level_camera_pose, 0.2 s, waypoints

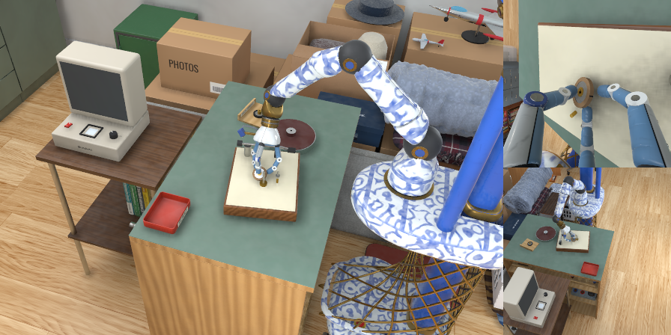R 72 1154 1228, -14 86 -49, 43 50 76, 36, tips 0 -26 146, 23 13 146, -22 13 147. Base. Camera 2070, 2 68 73, 100 -3 0
R518788557486586451543550576036t500500500i500500500m500500500 B500500500

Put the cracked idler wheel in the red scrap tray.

R518788557486586451543550576027t500504500i496498500m504497500
